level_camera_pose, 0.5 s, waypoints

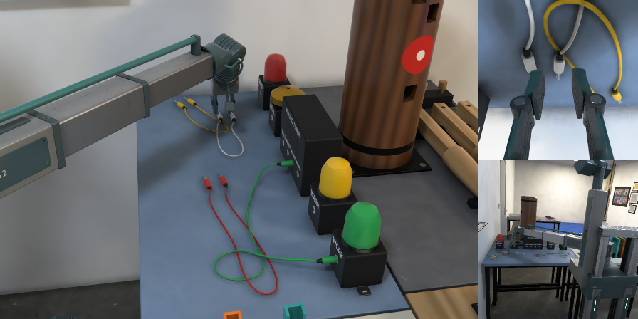R -42 734 1419, -8 91 41, -98 0 -20, 28. Base. Camera 792, 1 54 84, 100 -1 0
R489683605492591541402500480028 B500500500

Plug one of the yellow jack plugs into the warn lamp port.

R488692610494591542401500486028
